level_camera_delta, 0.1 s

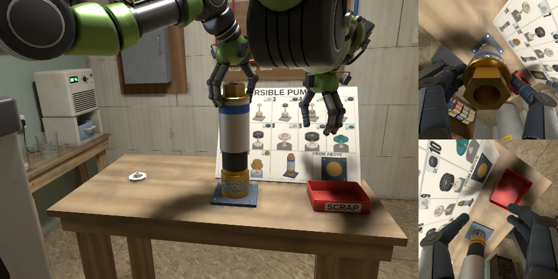R 278 189 718, 0 100 0, 38 0 -93, 67, tips 0 -43 145, 12 41 147, -12 41 147. L 58 109 704, 0 100 1, 87 0 49, 69, tips 0 42 145, 12 -44 147, -12 -44 147. Base. Camera 1177, -1 29 96, 100 4 0

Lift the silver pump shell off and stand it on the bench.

R500500500500500500501t500499500i500500500m500500500 L498451501500500500485t500470493i500525496m500524497 B500500500
